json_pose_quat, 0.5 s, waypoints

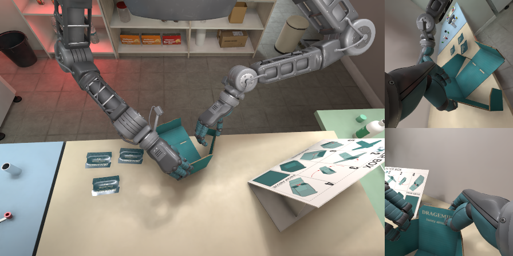R 441 3 136, 9 62 -78, 88 31 35, 0, tips 16 41 122, 20 55 125, 5 52 124, -12 51 121. L 334 88 134, 37 8 -93, -36 93 -6, 49, tips 15 -15 124, 21 -79 126, 4 -79 125, -12 -79 122. Camera 660 -44 745, -51 10 -86, 9 99 7
{"right": {"position": [0.441, 0.003, 0.136], "rotation": [0.133, -0.500, -0.799, -0.305], "gripper": 0.000, "thumb": [0.016, 0.041, 0.122], "index": [0.020, 0.055, 0.125], "middle": [0.005, 0.052, 0.124], "ring": [-0.012, 0.051, 0.121]}, "left": {"position": [0.334, 0.088, 0.134], "rotation": [0.192, -0.184, 0.964, 0.006], "gripper": 0.049, "thumb": [0.015, -0.015, 0.124], "index": [0.021, -0.079, 0.126], "middle": [0.004, -0.079, 0.125], "ring": [-0.012, -0.079, 0.122]}}

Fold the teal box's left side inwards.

{"right": {"position": [0.439, 0.003, 0.127], "rotation": [0.133, -0.502, -0.800, -0.302], "thumb": [0.012, 0.055, 0.117], "index": [0.020, 0.041, 0.120], "middle": [0.005, 0.045, 0.121], "ring": [-0.012, 0.049, 0.121]}, "left": {"position": [0.321, 0.125, 0.130], "rotation": [0.166, -0.267, 0.949, -0.006], "gripper": 0.033, "thumb": [0.015, -0.023, 0.124], "index": [0.021, -0.069, 0.126], "middle": [0.004, -0.070, 0.125], "ring": [-0.012, -0.071, 0.122]}}
